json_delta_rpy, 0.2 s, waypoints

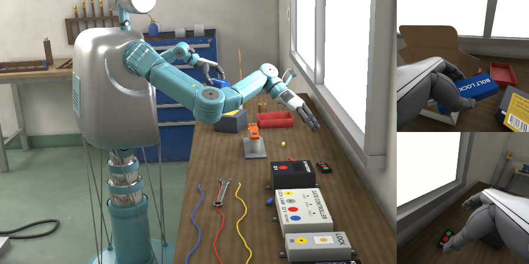R 544 -529 167, 50 -19 -84, -23 -97 8, 92, tips 15 -7 125, 21 100 126, 4 101 125. L 518 190 174, 11 -61 -79, -98 -17 0, 44, tips 15 -17 124, 21 -75 125, 4 -76 125. Base. Camera -374 -1913 713, 33 89 -32, 93 -37 -6

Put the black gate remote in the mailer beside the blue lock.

{"right": {"position": {"x": 7.9, "y": -18.6, "z": -43.0}, "rotation": {"roll": -0.3, "pitch": -0.6, "yaw": 0.0}, "grip": 0.95, "thumb": {"thumb_x": 0.1, "thumb_y": 0.9, "thumb_z": -0.4}, "index": {"index_x": 0.0, "index_y": -0.5, "index_z": -0.3}, "middle": {"middle_x": -0.1, "middle_y": 0.6, "middle_z": 0.1}}, "left": {"position": {"x": 0.2, "y": -0.3, "z": 0.4}, "grip": 0.30, "thumb": {"thumb_x": 3.5, "thumb_y": -30.1, "thumb_z": -8.0}, "index": {"index_x": -0.4, "index_y": 19.0, "index_z": -4.9}, "middle": {"middle_x": 0.5, "middle_y": 9.8, "middle_z": -2.7}}, "base": {"forward": 0.1, "left": 0.2, "turn_left": 0.0}}
